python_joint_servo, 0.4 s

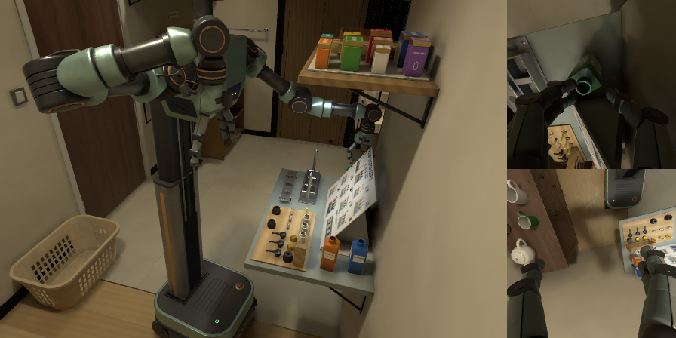R joints 27 100 126 -66 106 127, 343 -389 549, -1 0 -100, 0 100 0, 126, tips 0 -75 146, 12 74 147, -12 74 147. L joints 42 25 45 23 -94 159, 584 462 159, -5 -10 -99, 100 -6 -5, 40, tips 0 29 146, 12 -28 147, -12 -28 147. Torso joints 897. Base. Camera 711 -953 882, -37 78 -51, 90 44 3
right.servo_j([0.464, 1.740, 2.200, -1.158, 1.847, 2.219])
right.gripper.move(0.126)
right.move_thumb(0.000, -0.075, 0.146)
right.move_index(0.012, 0.074, 0.147)
right.move_middle(-0.012, 0.074, 0.147)
left.servo_j([0.729, 0.443, 0.786, 0.402, -1.633, 2.782])
left.gripper.move(0.040)
left.move_thumb(0.000, 0.029, 0.146)
left.move_index(0.012, -0.028, 0.147)
left.move_middle(-0.012, -0.028, 0.147)
torso.move(0.897)
base.move(0.000, 0.000, 0.000)

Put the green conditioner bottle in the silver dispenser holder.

right.servo_j([0.402, 1.845, 2.193, -1.118, 1.747, 2.177])
left.servo_j([0.750, 0.440, 0.744, 0.393, -1.615, 2.769])
base.move(-0.003, -0.001, 0.001)
